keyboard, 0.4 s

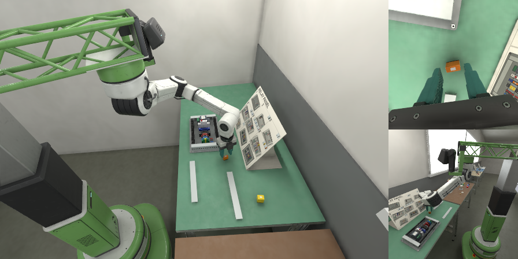R 107 821 673, 0 100 0, 93 0 36, 41. Base. Camera 877, -6 68 73, 100 9 0

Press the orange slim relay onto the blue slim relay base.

> f27 w1 q1
